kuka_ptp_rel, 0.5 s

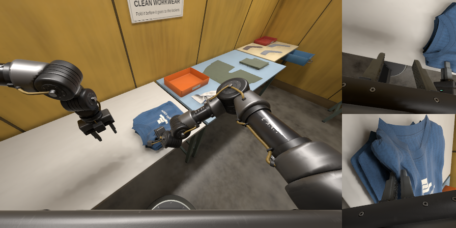R joints 85 -2 -126 102 -28 -49 -131, 501 82 892, 54 42 -73, 58 45 68, 8. L joints 116 45 -119 132 -71 7 31, 410 293 1052, 0 0 -100, 61 -79 0, 57. Torso joints 811. Base. Head 0 48. Camera 129 0 1505, 67 0 -74, 0 -100 0

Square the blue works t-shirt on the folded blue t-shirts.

R: PTP_REL {A1 -0.90, A2 0.57, A3 -1.80, A4 1.45, A5 3.42, A6 -2.83, A7 -1.88}
R: GRIP(4.4)
